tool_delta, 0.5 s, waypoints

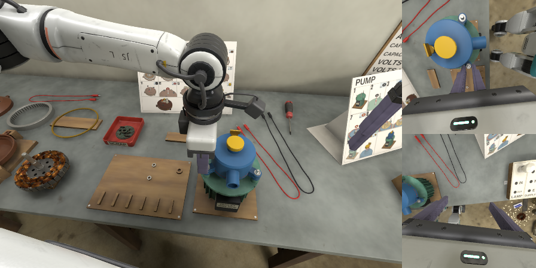R 374 280 205, 0 100 0, 93 0 -37, 128. L 6 378 242, 0 100 0, -9 0 -100, 18. Base. Head 15 48. Camera 559, 0 74 67, 100 0 0

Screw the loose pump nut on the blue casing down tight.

L504507500500500374500 B500500500 E501500
